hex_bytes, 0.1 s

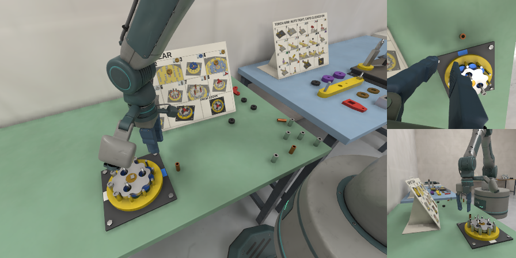R -137 405 346, -1 100 -1, -12 -1 -99, 30. Camera 499, -2 69 72, 100 4 0

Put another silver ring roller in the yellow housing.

9367457F87FB8009D7AB7
